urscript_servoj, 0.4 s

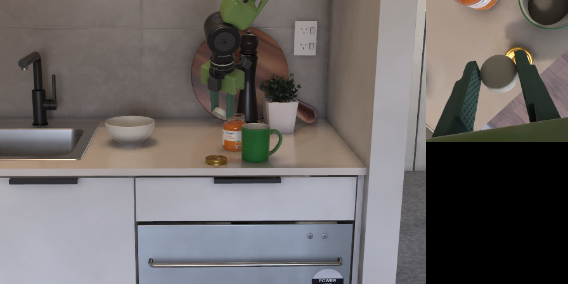R joints 12 54 90 -39 33 -46, 953 -268 133, 7 -36 -93, -91 36 -21, 39. Torso joints 860. Base. Camera 530 1573 540, 23 -94 -25, -97 -24 1
servoj([0.2033, 0.9480, 1.5699, -0.6731, 0.5755, -0.7989])
rq_move(158)
set_torso([0.860])
set_base([0.000, 0.000, 0.0000])

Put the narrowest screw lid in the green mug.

servoj([0.2794, 0.9058, 1.6300, -0.3406, 0.5780, -0.9224])
rq_move(180)
